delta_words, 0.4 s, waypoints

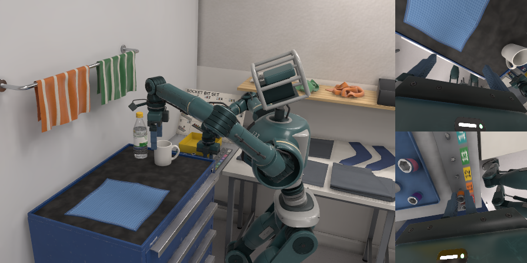R 73 923 1841, 1 100 0, 93 -1 -36, 17. L -139 588 1371, 0 100 0, 7 0 100, 110. Base. Camera 973, 1 37 93, 100 -2 0

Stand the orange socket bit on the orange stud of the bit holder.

R right 1 down 15 away 1 tipaway 0 close 17 L right 0 B500500500
